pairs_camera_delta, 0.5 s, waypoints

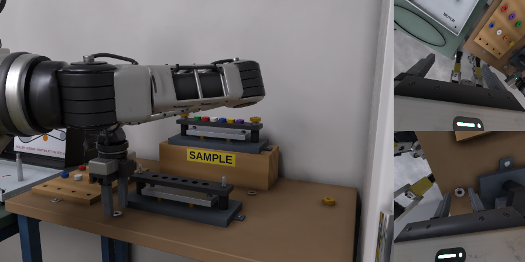R -186 172 820, 0 98 21, 42 -19 89, 42. L -519 -82 890, 0 98 21, 100 1 -9, 110. Base. Camera 347, 0 -98 -21

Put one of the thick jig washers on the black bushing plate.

R: position x=+1 y=+12 z=+3 rotation rx=+0.1 ry=-0.1 rz=+0.1 | L: position x=+0 y=+0 z=+0 | base forward=+0 left=+0 turn_left=+0.0
